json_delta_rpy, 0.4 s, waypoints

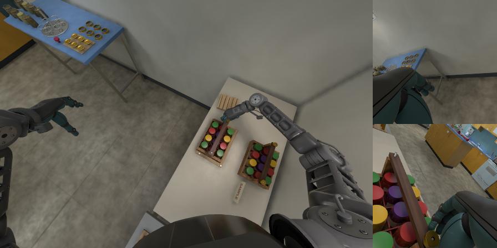R 464 -335 954, 2 1 -100, -1 100 1, 29, tips 15 24 124, 24 69 125, 7 69 125, -10 40 65. L 461 363 1290, 0 0 -100, -100 0 0, 96, tips 15 12 123, 21 -106 124, 4 -106 125, -13 -107 122. Base. Camera 213 -10 1721, 33 -6 -94, -18 -98 0

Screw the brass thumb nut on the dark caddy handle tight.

{"right": {"position": {"x": -0.2, "y": 0.2, "z": -0.4}, "rotation": {"roll": -0.6, "pitch": -0.3, "yaw": 49.4}, "thumb": {"thumb_x": 0.0, "thumb_y": -0.6, "thumb_z": 0.0}, "index": {"index_x": 0.0, "index_y": -0.7, "index_z": 0.0}, "middle": {"middle_x": 0.0, "middle_y": 0.1, "middle_z": 0.0}, "ring": {"ring_x": 0.0, "ring_y": 0.0, "ring_z": -0.2}}, "left": {"position": {"x": -0.1, "y": -0.1, "z": 0.4}, "rotation": {"roll": -0.1, "pitch": 0.0, "yaw": 0.0}}, "base": {"forward": 0.1, "left": -0.1, "turn_left": 0.0}}
